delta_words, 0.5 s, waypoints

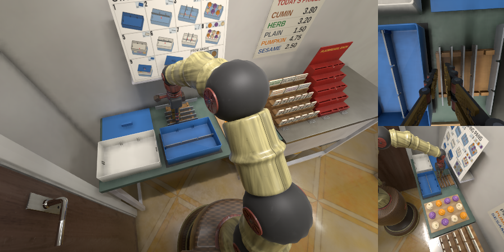R -65 692 539, 1 100 0, -28 0 96, 15. Base. Camera 768, 0 82 57, 100 0 0

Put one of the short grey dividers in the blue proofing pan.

R down 40 near 1 tipleft 1 B500500500
